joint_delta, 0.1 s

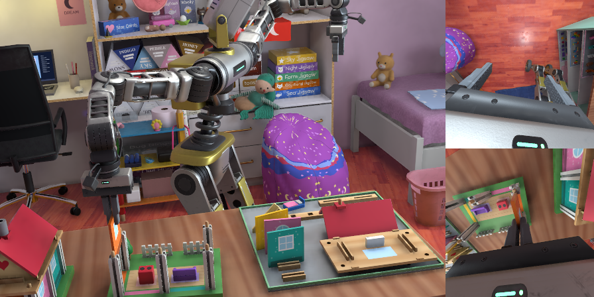R joints 71 124 -87 68 -75 82 9, 49 -732 998, 0 0 -100, -91 -41 0, 5. L joints -5 118 15 100 119 -93 16, 363 420 1151, 0 0 -100, 0 -100 0, 110. Torso joints 438. Base. Camera 751 -1679 1608, -37 86 -36, 93 37 -6

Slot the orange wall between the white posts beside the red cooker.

R543490439500487466502496 L499500500500500501500500 B500500500
